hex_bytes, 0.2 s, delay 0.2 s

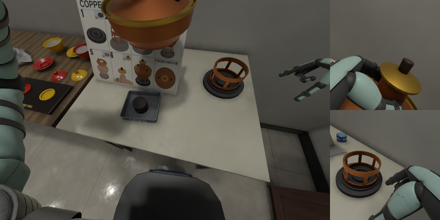R 359 260 219, -48 88 1, 3 0 100, 54, tips 12 -6 105, 13 84 105, 6 36 62. L -43 35 306, 91 34 23, 25 0 -97, 44, tips 12 -10 104, 17 -66 105, 3 -67 105. Base. Head 7 43. Camera 398, -3 88 48, 100 4 0

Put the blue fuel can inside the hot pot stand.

7F07F87FB80080080055880080080080080080080080080080A80E80F800800800A4680080080080080080080080080081D83B866800800
